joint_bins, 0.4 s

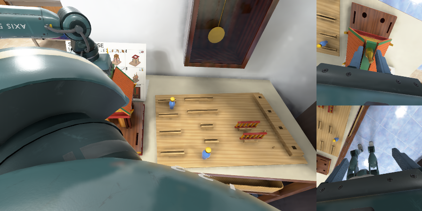R joints 126 44 -98 109 -60 97 -114, 382 -166 455, 0 0 -100, 0 -100 0, 110. L joints 65 129 -75 134 -81 76 -123, 183 469 281, 1 -1 -100, -78 62 -1, 32. Torso joints 463. Base. Head 49 49. Camera 81 59 628, 44 50 -75, 75 -66 0

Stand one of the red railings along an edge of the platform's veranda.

128 128 128 128 128 128 128 255 130 134 168 122 158 160 125 65 128 128 128 128 128 128
